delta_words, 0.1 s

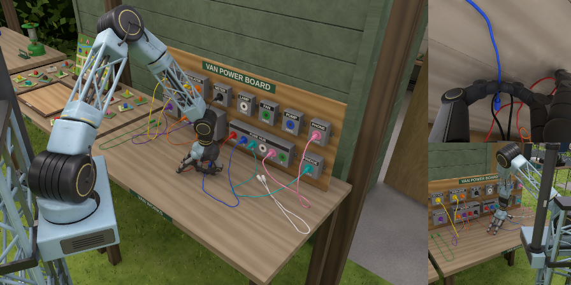R -28 978 1270, 0 99 15, -96 -5 28, 0, tips 0 -12 159, 30 114 165, 0 8 161, -30 114 165. Base. Camera 985, 0 54 84, 100 -1 0

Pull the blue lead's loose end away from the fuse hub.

R right 0 open 1t500508495i500492505m500486492r500492505
